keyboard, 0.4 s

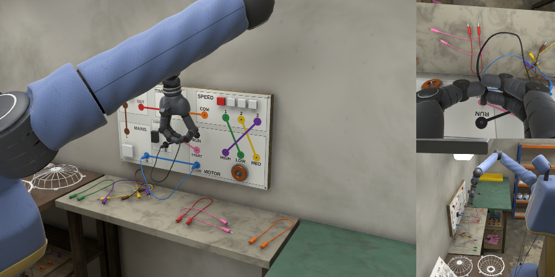R -102 440 1395, 9 98 16, -88 1 48, 0, tips 0 -12 159, 15 2 160, -15 12 160. Base. Camera 1526, 0 29 96, 100 1 0

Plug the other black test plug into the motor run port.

> d17 f2 w25 i1 q2 l1 thumb 0 -1 1 index 0 1 1
